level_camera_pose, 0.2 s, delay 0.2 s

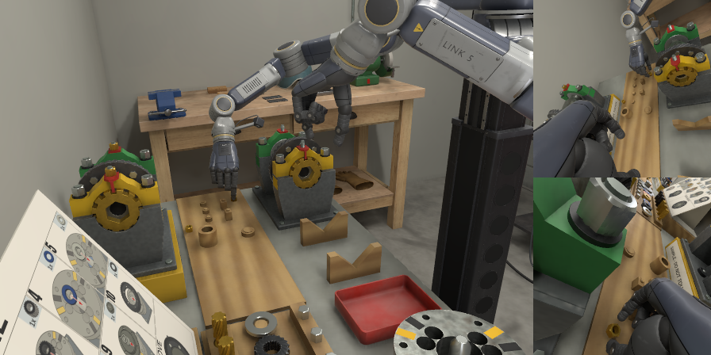R -115 480 1043, 0 100 0, 8 0 -100, 15, tips 15 26 124, 15 68 125, 7 44 74, -10 40 66, -22 39 59. L 87 216 688, 0 100 0, 73 0 -69, 27, tips 15 -17 124, 15 -76 125, 6 -43 74, -10 -40 66, -22 -39 60. Base. Camera 505, -2 39 92, 100 5 0
R471620511500600500508500400015t500500500i500500500m500500500r500500500l500500500 L522554422500600500573500431027t500500500i500500500m500500500r500500500l500500500 B500500500

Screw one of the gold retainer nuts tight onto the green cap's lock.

R471622511500600500508500400016i499501500m500500499r499500500l501500500 Lr501500500
